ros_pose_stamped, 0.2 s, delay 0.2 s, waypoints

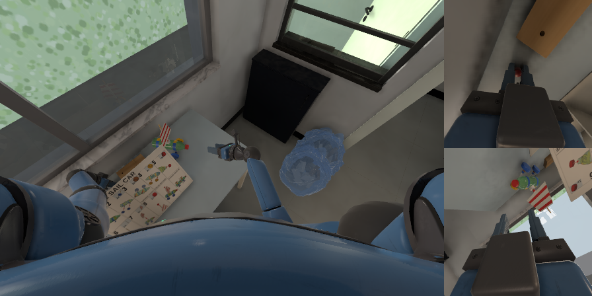R 492 34 211, 45 72 -53, -56 69 46, 44. L 375 621 14, 16 -6 -99, -37 -93 0, 17. Base. Camera 95 -1 941, 48 -1 -88, -2 -100 0
right_pose: {position: {x: 0.4916, y: 0.0336, z: 0.2111}, orientation: {x: -0.191, y: 0.853, z: 0.348, w: 0.339}}
right_gripper: {position: 0.0436}
left_pose: {position: {x: 0.3747, y: 0.6209, z: 0.0144}, orientation: {x: 0.979, y: -0.187, z: 0.084, w: 0.017}}
left_gripper: {position: 0.0166}
base: {forward: 0.0000, left: 0.0000, turn_left: 0.000}

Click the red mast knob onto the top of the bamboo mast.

right_pose: {position: {x: 0.4917, y: 0.0339, z: 0.2103}, orientation: {x: -0.193, y: 0.854, z: 0.345, w: 0.339}}
left_pose: {position: {x: 0.3846, y: 0.6107, z: 0.0644}, orientation: {x: 0.978, y: -0.187, z: 0.089, w: 0.015}}
left_gripper: {position: 0.0005}
base: {forward: 0.0003, left: -0.0002, turn_left: 0.001}
